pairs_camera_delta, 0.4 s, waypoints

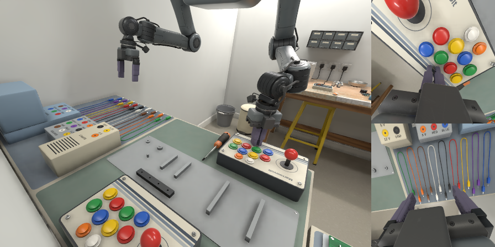R -270 -218 789, -14 93 35, -80 -31 51, 94. L 256 65 612, -4 88 48, -100 -2 -4, 8. Base. Camera 400, 4 -88 -48

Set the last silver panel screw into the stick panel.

R: position x=+0 y=+0 z=+0 | L: position x=+21 y=-5 z=-18 rotation rx=-5.1 ry=+0.0 rz=-0.4 grip=-8 | base forward=+0 left=+0 turn_left=+0.0
